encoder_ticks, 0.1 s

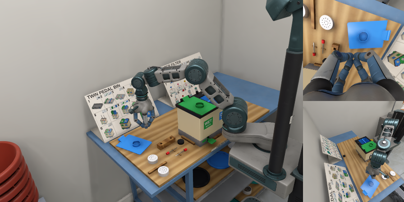R joints -39 5 34 75 0 71 63, 567 361 145, 0 0 -100, 88 -48 0, 5, tips 0 -13 158, 14 0 157, 0 12 158, -13 0 158. Torso joints 575. Base. Camera -431 1003 926, 72 -50 -48, -61 -79 -10
1606,2102,2430,2903,2048,2861,2766,5,0,-13,158,14,0,157,0,12,158,-13,0,158,575,0,0,2048

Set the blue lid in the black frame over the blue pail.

1606,2102,2430,2904,2048,2860,2766,0,0,-8,158,9,0,157,0,7,158,-7,0,158,575,0,0,2048
